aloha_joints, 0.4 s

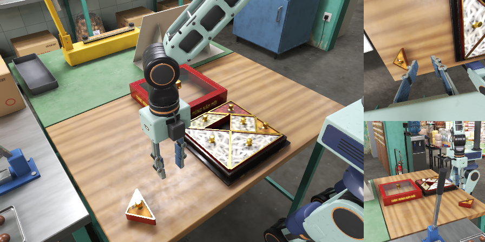R joints -61 44 5 91 -5 46 64, 262 488 116, -1 -2 -100, 8 -100 2, 44. Torso joints 410. Camera -163 701 656, 66 -39 -64, -52 -85 -2
[-1.063, 0.770, 0.091, 1.594, -0.092, 0.801, 1.115, 0.32, 0.410]

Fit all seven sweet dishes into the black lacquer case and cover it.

[-1.158, 0.960, 0.072, 1.246, -0.081, 0.942, 1.218, 0.32, 0.410]
